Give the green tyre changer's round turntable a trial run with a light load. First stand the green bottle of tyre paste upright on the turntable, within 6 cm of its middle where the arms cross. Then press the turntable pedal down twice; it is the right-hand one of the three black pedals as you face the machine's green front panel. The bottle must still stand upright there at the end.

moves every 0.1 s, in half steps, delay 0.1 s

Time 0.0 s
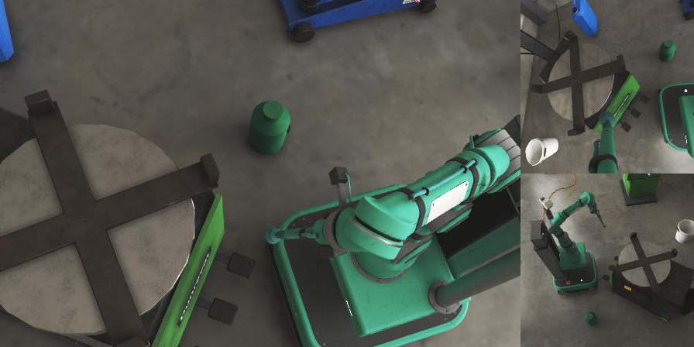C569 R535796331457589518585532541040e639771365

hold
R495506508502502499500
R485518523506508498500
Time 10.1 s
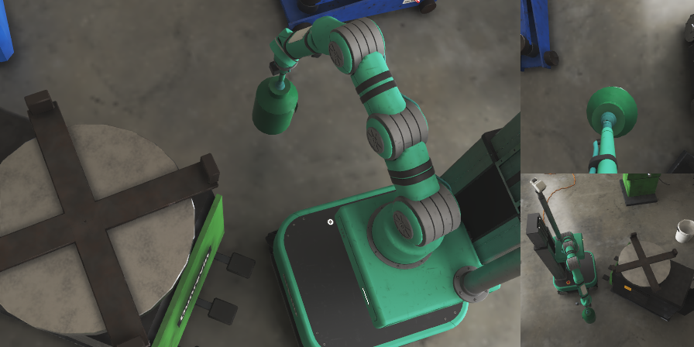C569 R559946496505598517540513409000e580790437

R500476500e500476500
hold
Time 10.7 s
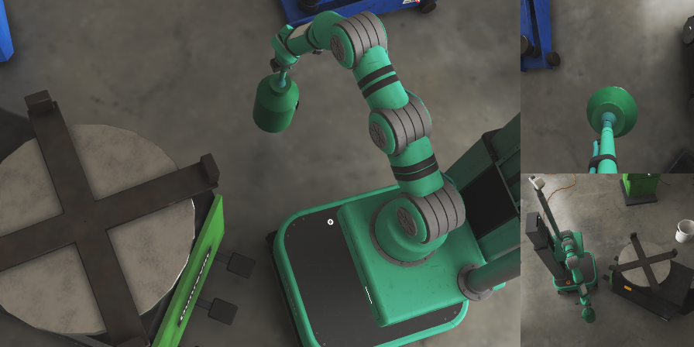C569 R559942496505598517540513409000e580786437

R497486499
R493472494500496500500
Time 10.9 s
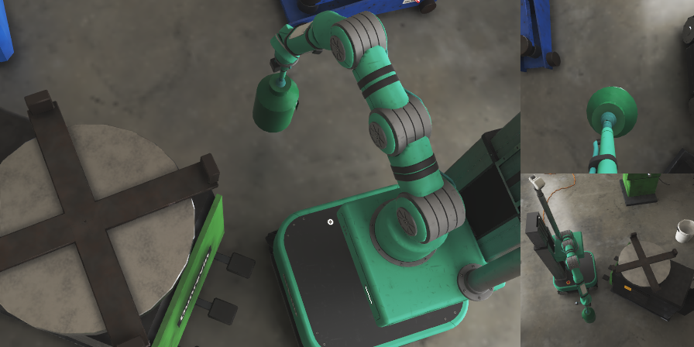C569 R559942497505598517540513409000e580786437

R485452488500492500500
R479434482502490499500
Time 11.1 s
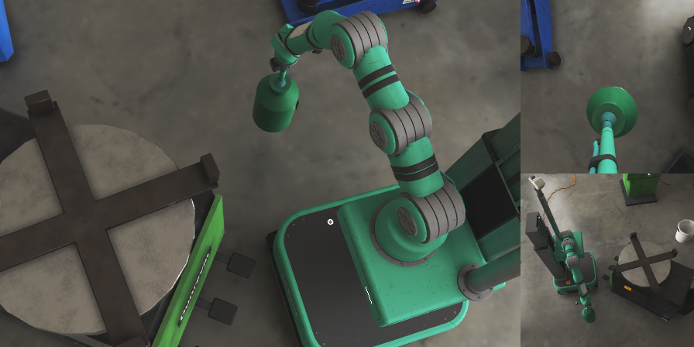C569 R559940496505599516541513410000e580784436

R475420479502488499500
R472408476500484500500
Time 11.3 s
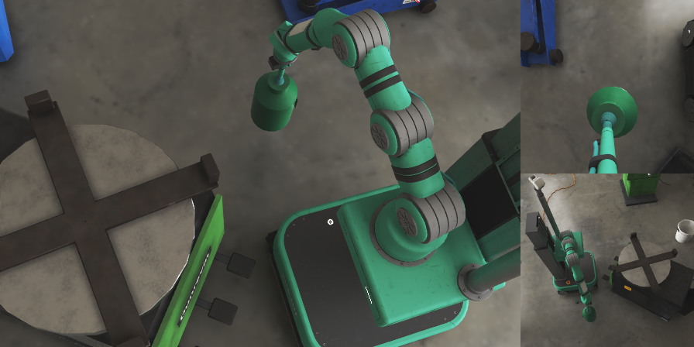C569 R556933494505598517544513411000e579779434

R467400474500482500500
R466400472500484500500
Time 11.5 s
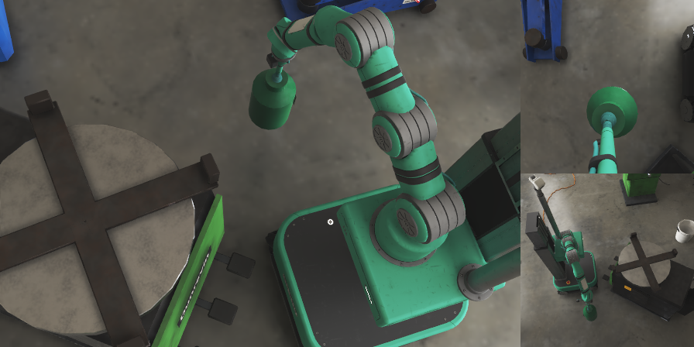C569 R553922491503598517551513415000e580767427

R468400471500484500500
R468398471500482500500
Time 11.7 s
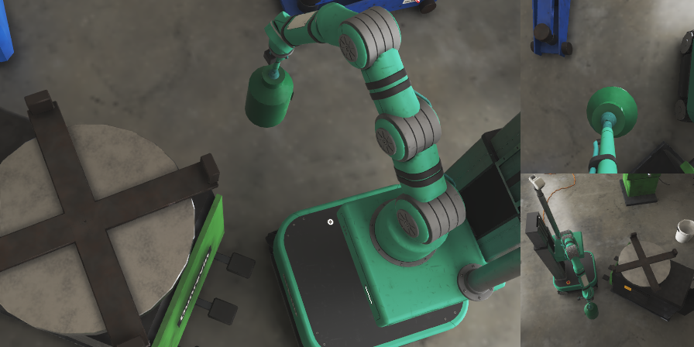C569 R550914488503598517555513418000e580763424

R466398472501482502500
R466398472501484502500
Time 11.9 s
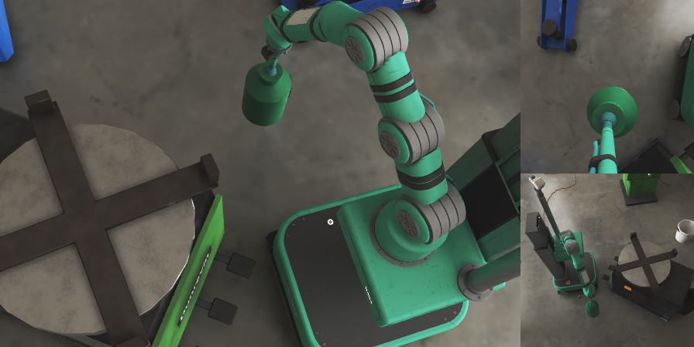C569 R546903485501599517561513422000e581756419

R468398471502484499500
R468398471502482499500
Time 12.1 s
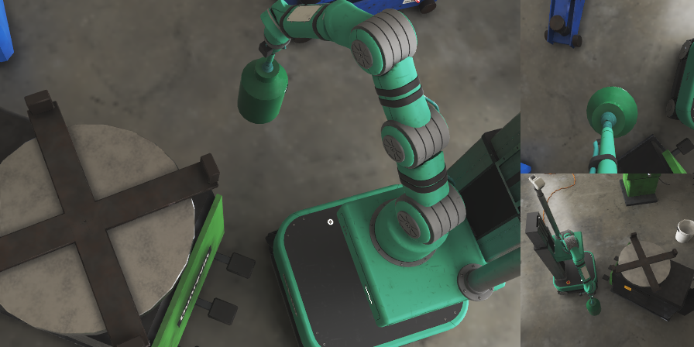C569 R543893482500599517566513426000e582750413

R468400471500482500500
R468400471500482500500
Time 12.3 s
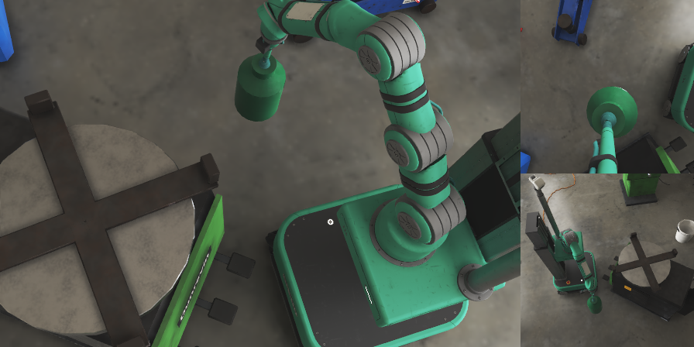C569 R539882478499598518571513430000e584744407

R468398471501482502500
R468398471501482502500
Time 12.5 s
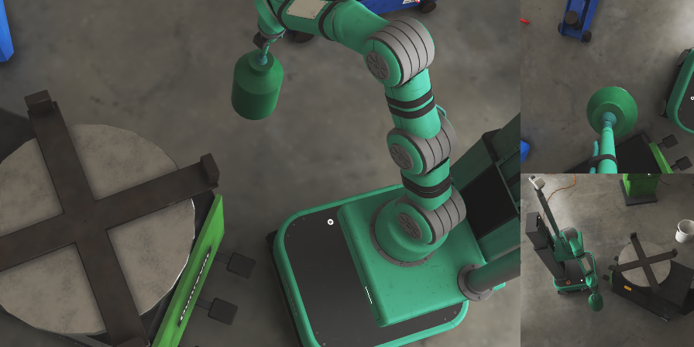C569 R536872475498599517575512435000e586740402

R467400469501484502500
R465400470503484501500
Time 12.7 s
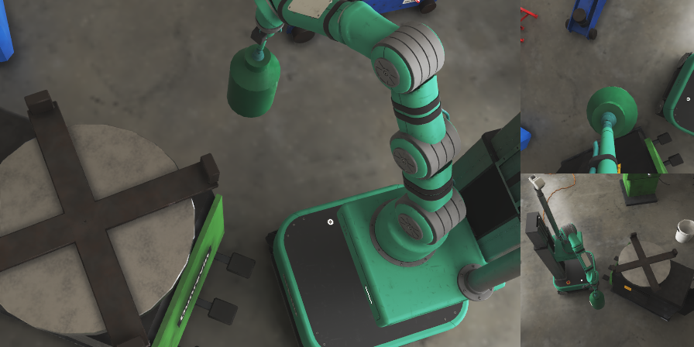C569 R533861472497599516580513441000e588736396

R467398469503482501500
R467400468500482500500
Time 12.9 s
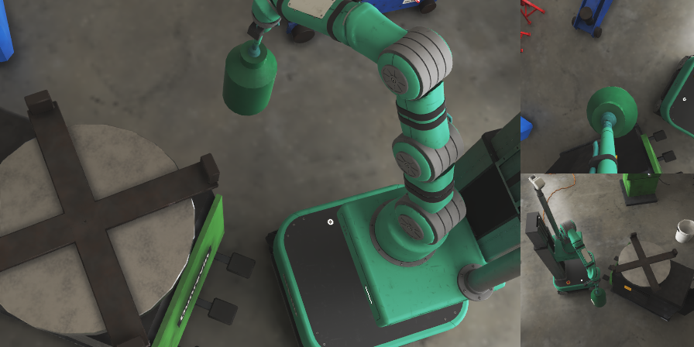C569 R528848467495598517584513447000e591731389

R466402466501482502500
R465404464501480502500
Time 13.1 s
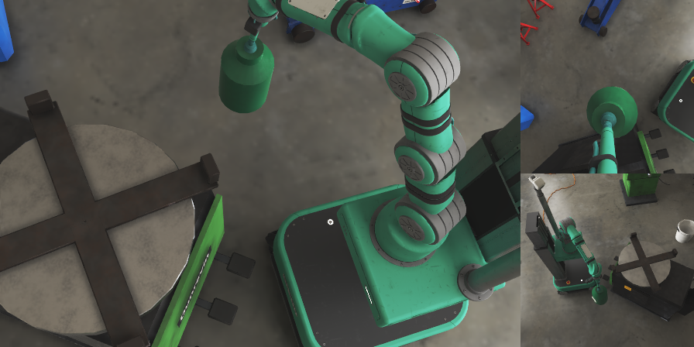C569 R525838463495599516588512453000e593729386

R465402462501480502500
R462406461501480502500
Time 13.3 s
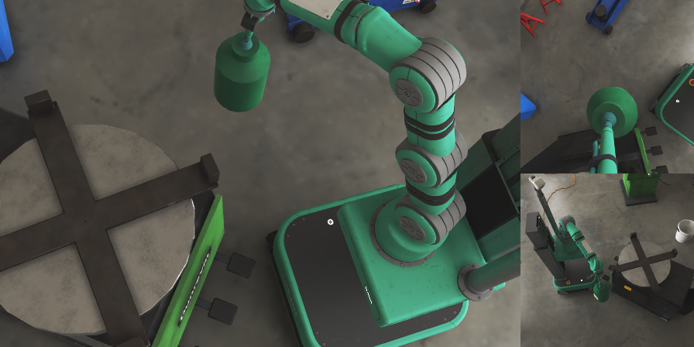C569 R521828459493599515591512460000e594728383

R459410458501480502500
R457412452501480502500
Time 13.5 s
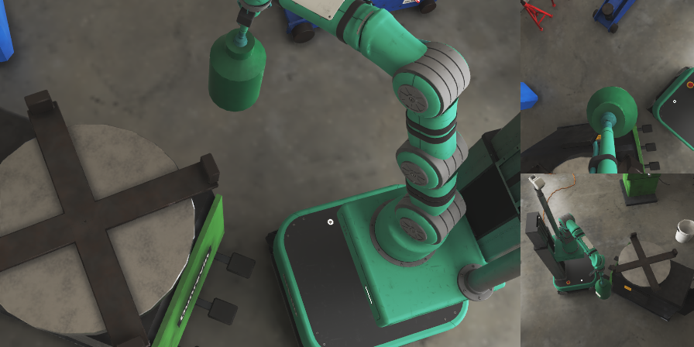C569 R518820456492599515593512466000e594727381

R455420448501478502500
R449426442501478502500
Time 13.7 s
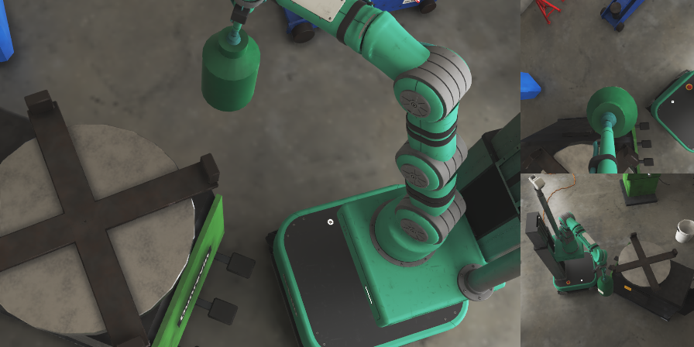C569 R512809449491599514596512475000e594726378

R445434437501478502500
R440446430501478502500
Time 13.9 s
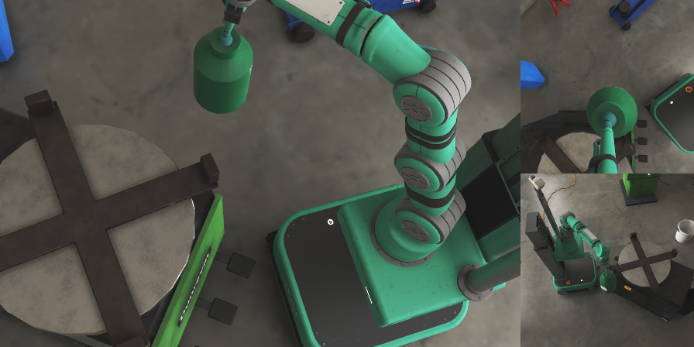C569 R508803444490599513598512482000e593727377

R439456429501476502500
R436470424501476502500
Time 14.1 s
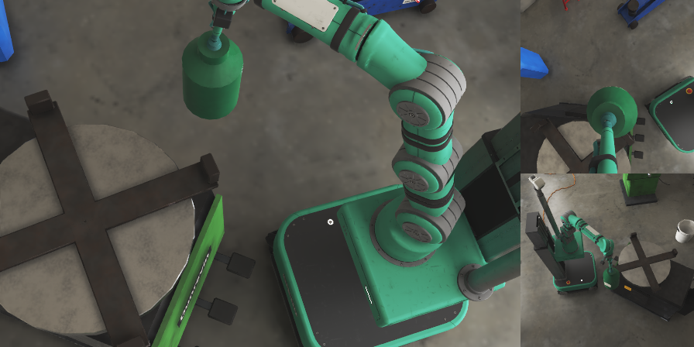C569 R502798437489599513599512490000e591727375

R433480422499478503500
R431490423499480503500
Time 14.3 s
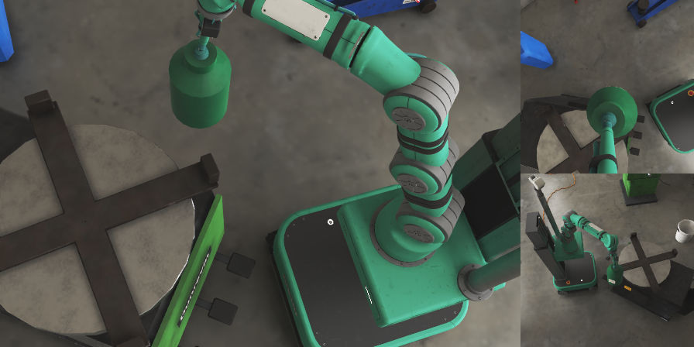C569 R495795428488599512599512499000e588728374

R432498425501480502500
R433506422500480500500
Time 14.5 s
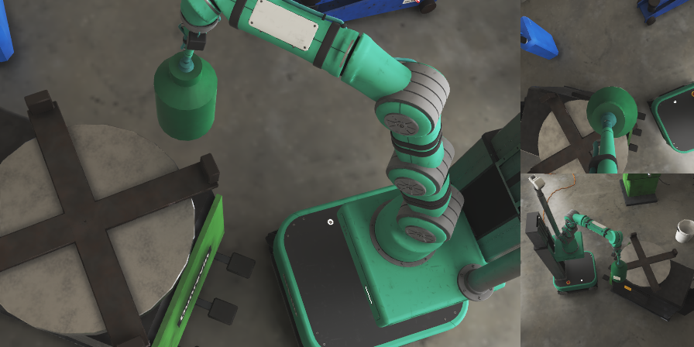C569 R487794419487599510599513507000e584729372

R433510422498482501500
R432516425499482503500
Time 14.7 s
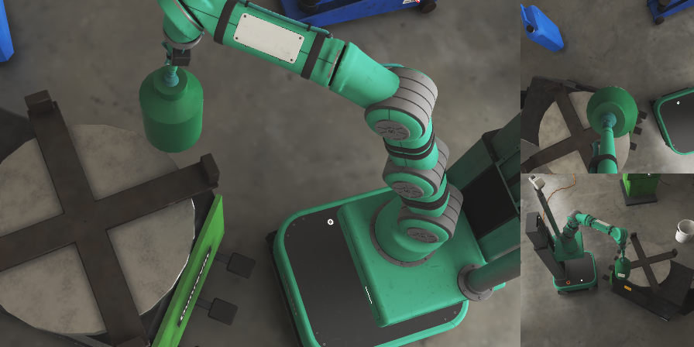C569 R480795411486599510598512515000e580731371

R432518425501482502500
R434518424501482502500
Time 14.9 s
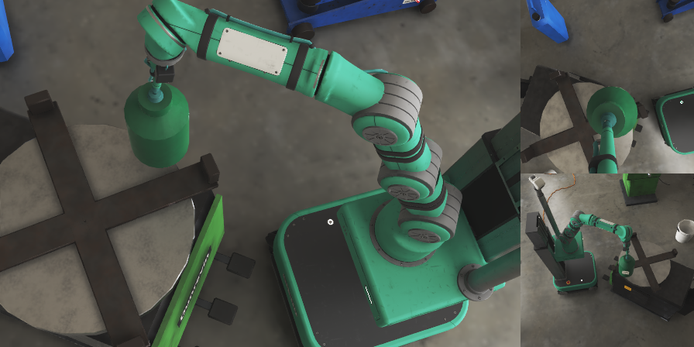C569 R470798400485599508596512523000e572735368

R432522427498482501500
R433524429498482501500
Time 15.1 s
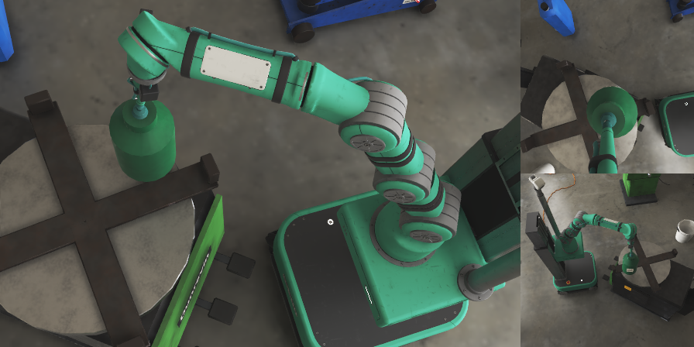C569 R465801394485599508595512528000e569736367

R433528429499484503500
R435528428501484502500
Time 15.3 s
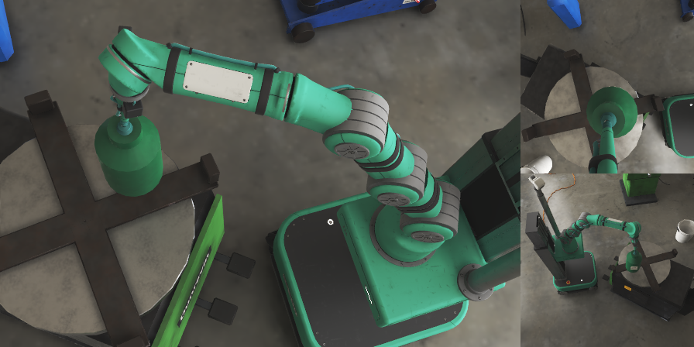C569 R457804386485599506593512535000e562741365

R436528430501482502500
R434534431498482501500
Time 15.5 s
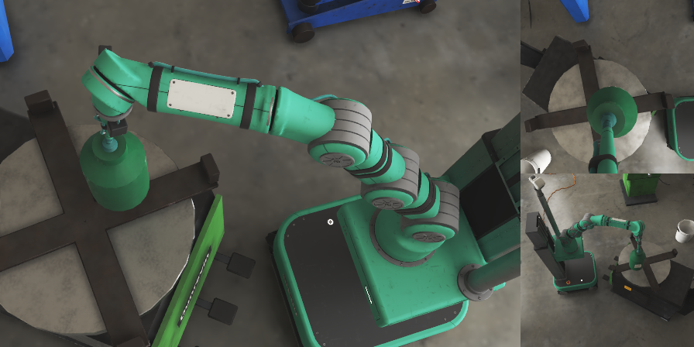C569 R450808378484599505591512540000e556746362

R437532434499484503500
R448528447501486502500
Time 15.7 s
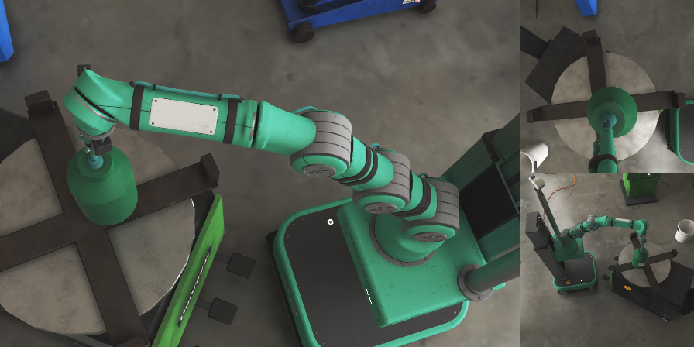C569 R443812370484599504588512546000e549753360

R462520461501486502500
R474516476499490503500
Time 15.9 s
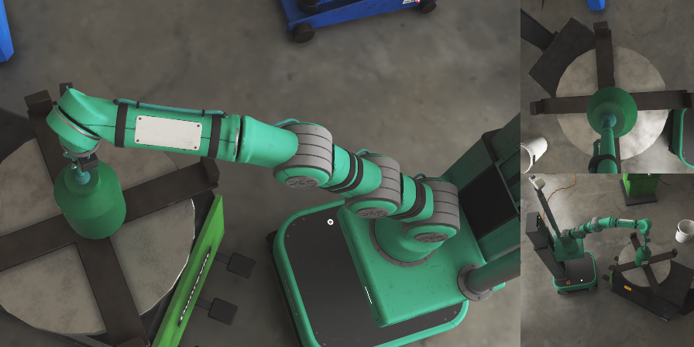C569 R437816363484599503585512551000e543760357

R484514485499492503500
R493512494
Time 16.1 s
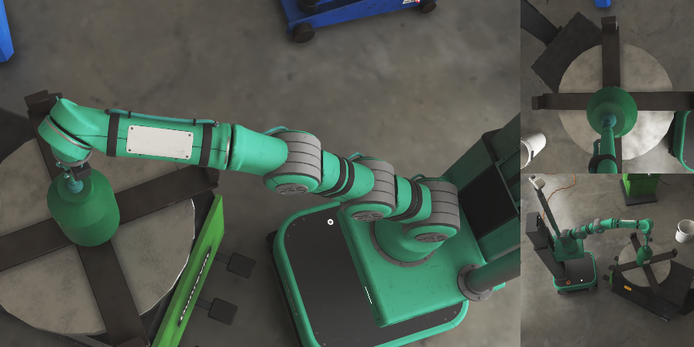C569 R434819360484599502583512555000e540764356

R499512498
R501508502
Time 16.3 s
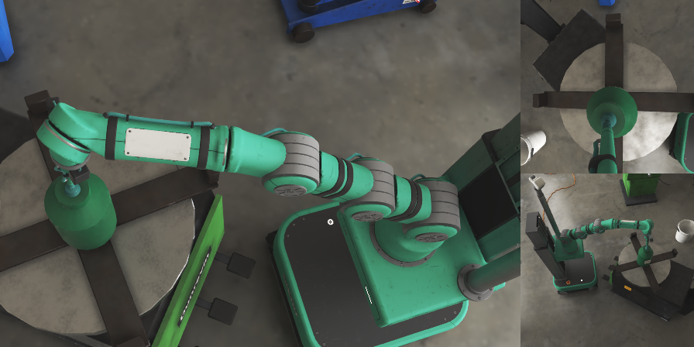C569 R433822359483599502581513557000e540765356

R500504500
R500502500
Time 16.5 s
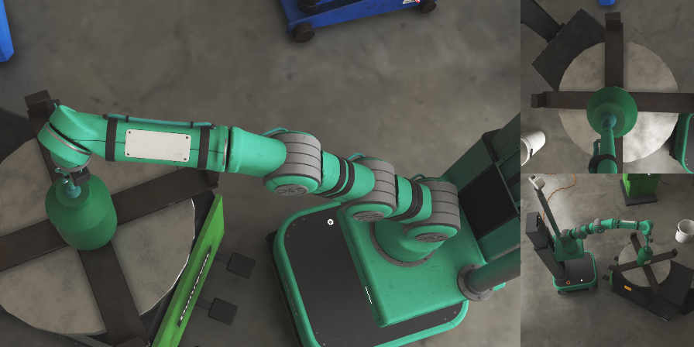C569 R433823359483599502581513557000e540764356

hold
hold
R500504500500500500530
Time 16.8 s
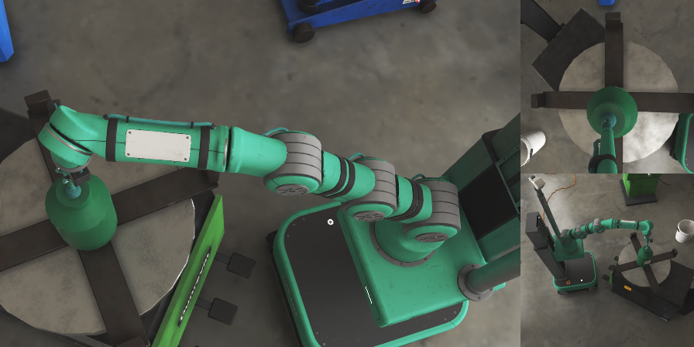C569 R433823359483599502581513557000e540764356

R498500501
R498498501
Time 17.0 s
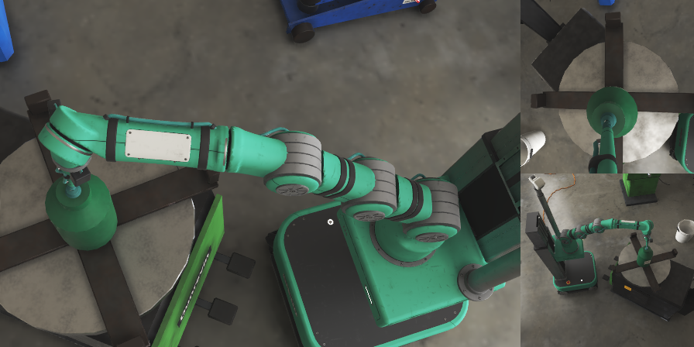C569 R433823359483598502581513557000e540764356

R498492501
R502480499
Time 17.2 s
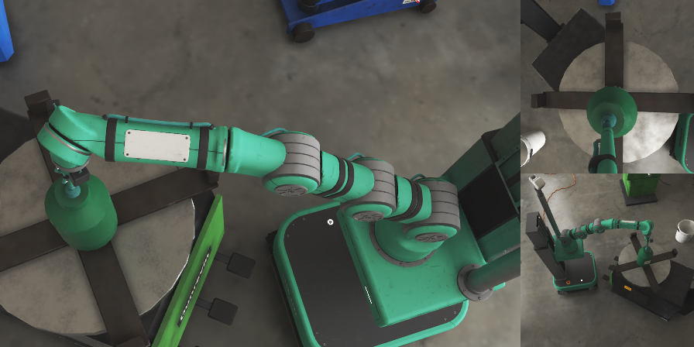C569 R432823359483599502581513557040e540764356

R504474500
R504476500506500504500
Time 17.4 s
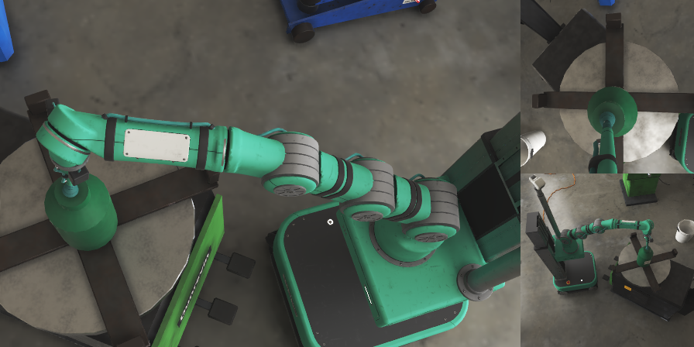C569 R432821359483599502582513556040e540765356

R507480502514500510500
R515478501519502512500
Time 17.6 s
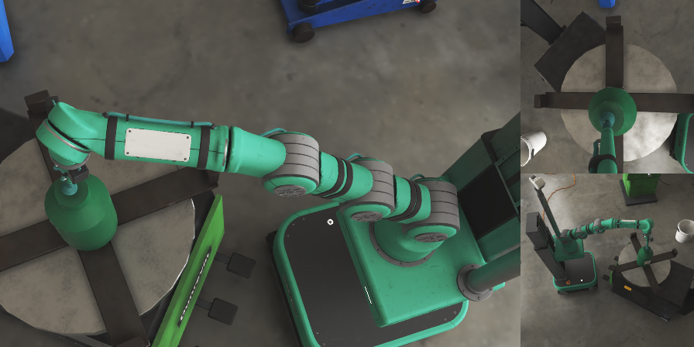C569 R432819360482598504581513557040e541763356

R524480502522502513500
R533484503523502515500
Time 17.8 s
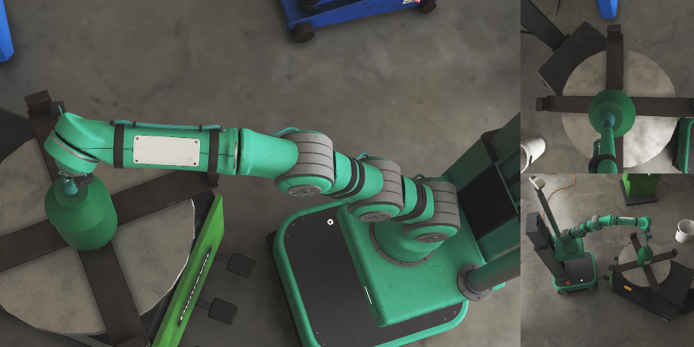C569 R434817360477597511581513557040e546755353

R544488503522502513500
R550490503519500512500
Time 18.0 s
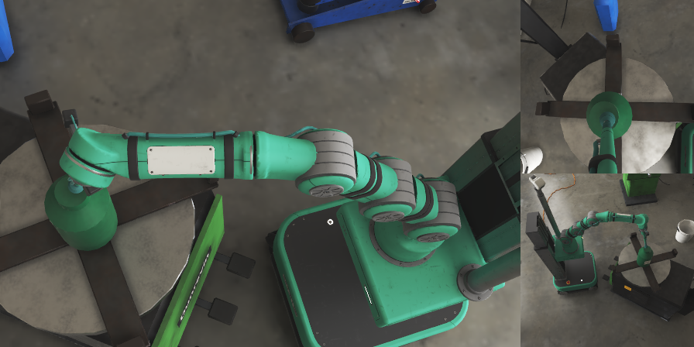C569 R438815360471593521581512558040e559743350

R559494504519500512500
R570498506521502511500
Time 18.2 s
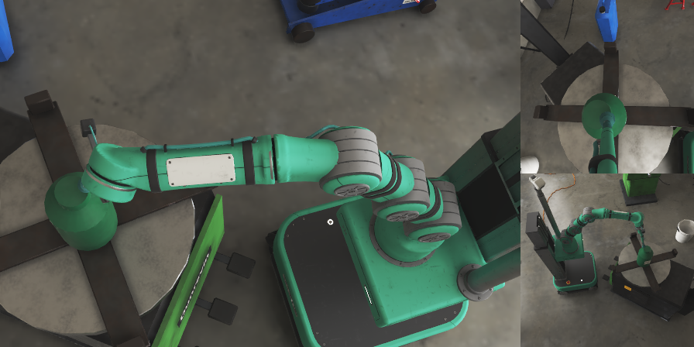C569 R442815360468591526580512559040e563740349

R579504507521502509500
R588510508520500508500
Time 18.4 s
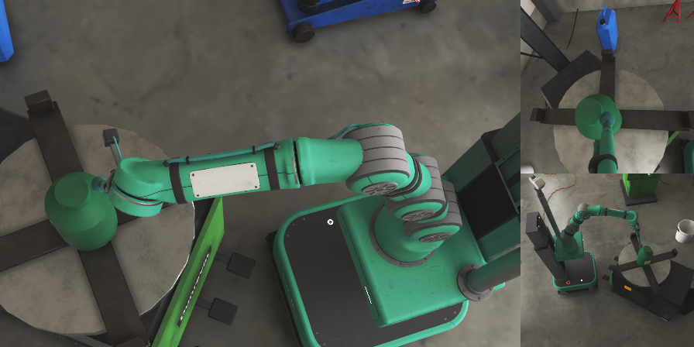C569 R452815361462586535580511559040e577731347

R598514511519500506500
R602520511517500505500
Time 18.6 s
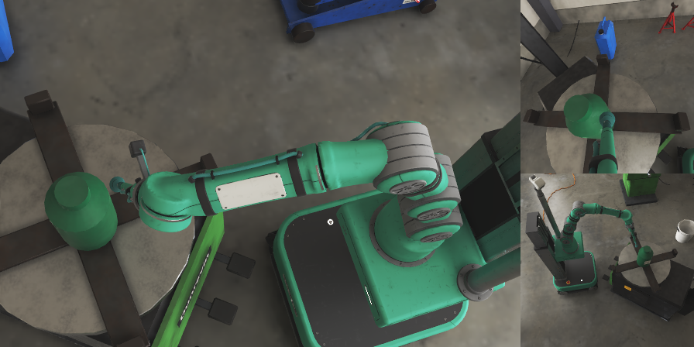C569 R459816361460583539579510560040e582729347

R602524511516500503500e571472502
R600528512515500501500e563476502
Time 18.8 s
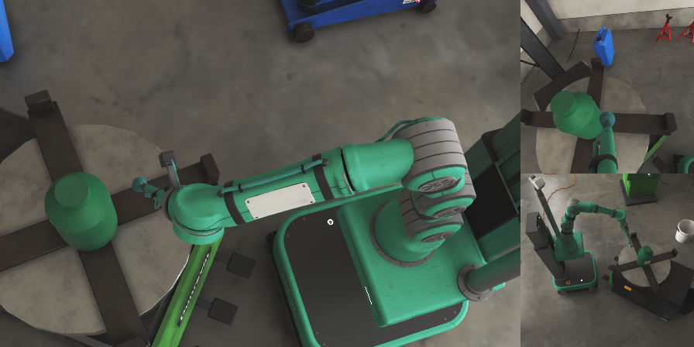C569 R471818362458579545579508561040e592725348

R598532511513500500500e557484504
R596538511512500498500e551490505
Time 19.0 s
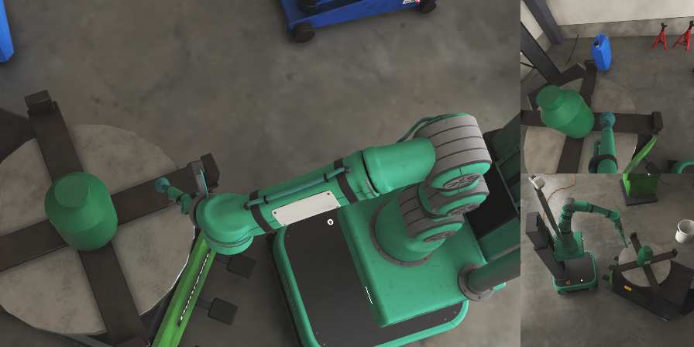C569 R485823364456575550578505562040e603722349

R594542512511500496500e544494505
R591548511509500495500e536496504
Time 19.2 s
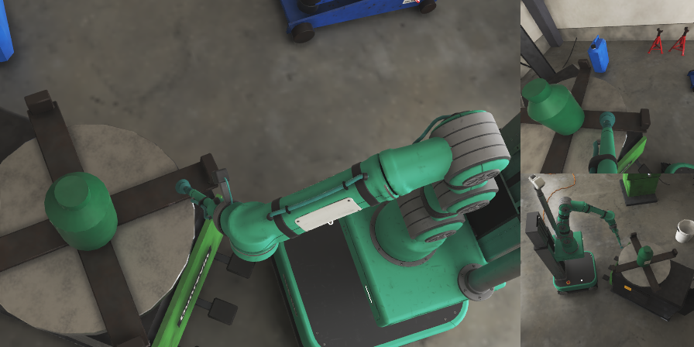C569 R493826365456573552578502562040e606721349

R587552510509498495500e527498503
R583558512509498495500e517500500
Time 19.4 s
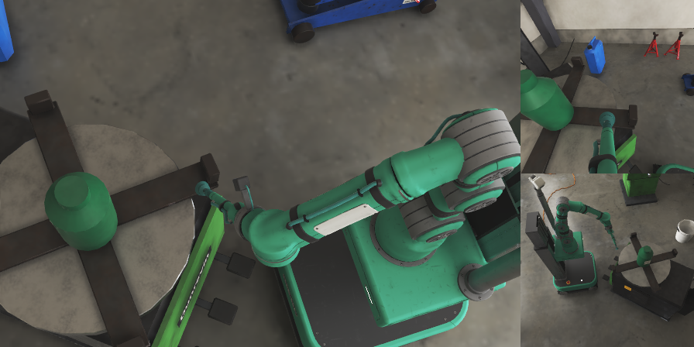C569 R505833366457571555578498563040e612720350

R579564511509498495500
R574570509506498493500
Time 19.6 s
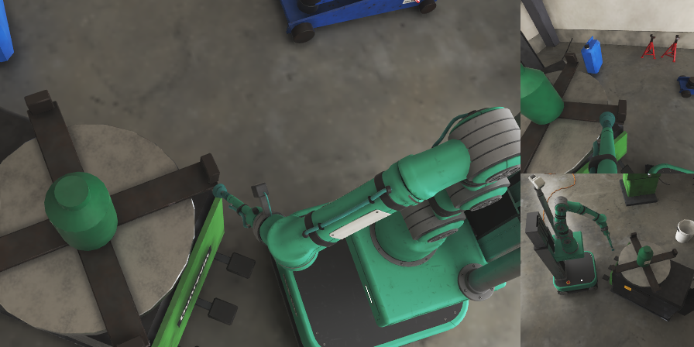C569 R512838367457570557577496564040e613720350

R569576507505498492500
R562582507505498492500
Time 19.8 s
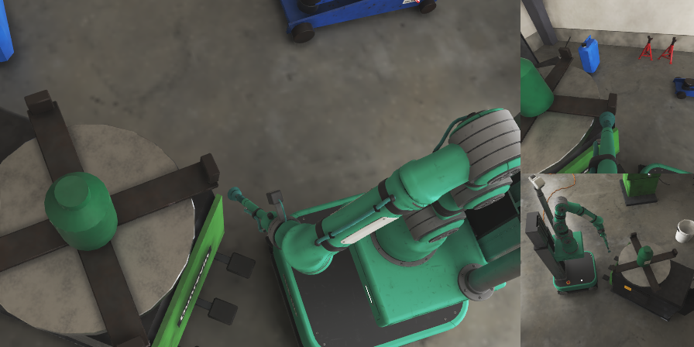C569 R521845368457569558576493564040e612721349

R556586507504496492500
R549590505504496492500
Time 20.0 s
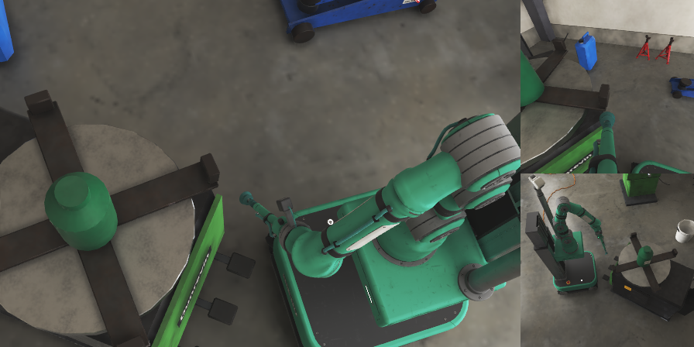C569 R528855369459569560575489565040e608723347

R540594504502496493500
R533598503502498493500
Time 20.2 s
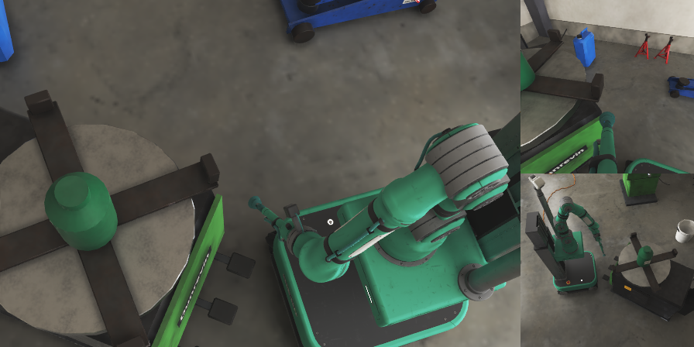C569 R533865369460569560574486566040e602726343

R528598500500498494500
R521600499500496494500
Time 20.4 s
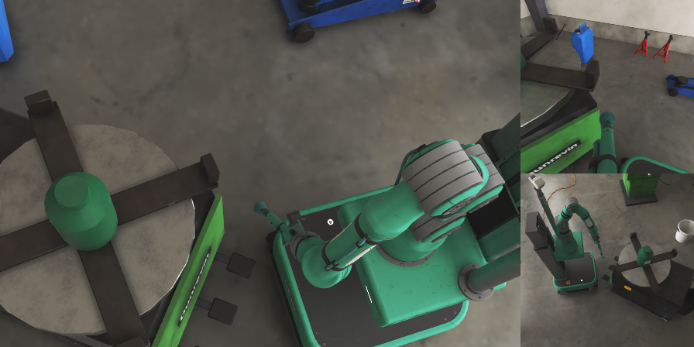C569 R537876370461569561573483566040e593731337

R517600500498496494500
R512602498498496494500
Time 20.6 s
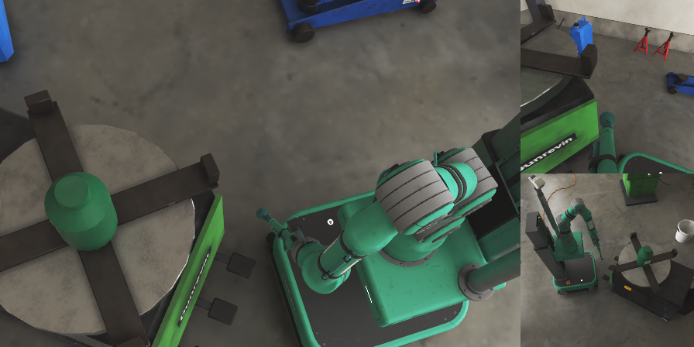C569 R539887370462570561572481567040e584739332

R508602497498496494500
R503602497496496495500
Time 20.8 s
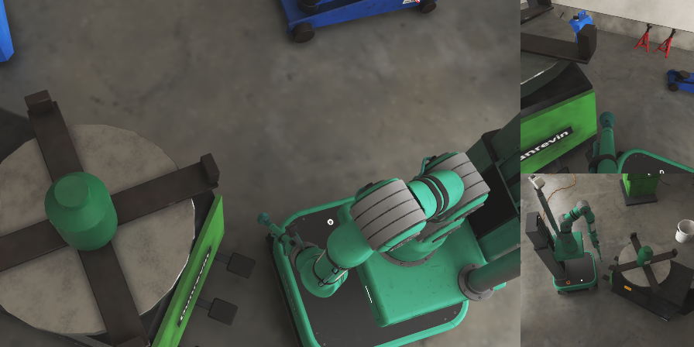C569 R541898369463570561571479567040e575749327

R501600497497496497500e440594471
R500600496497496497500
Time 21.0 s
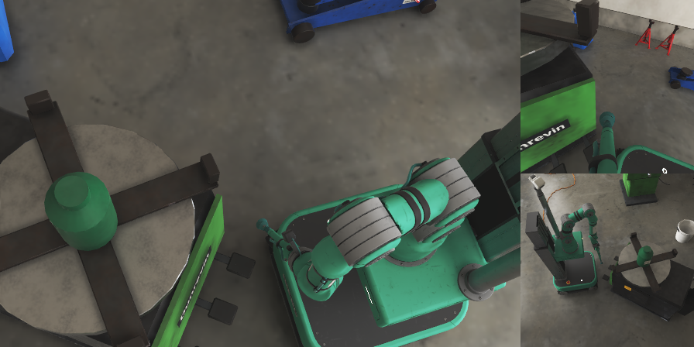C569 R541913369464571560570478568040e565765321

R498602494
R494602496497498497500
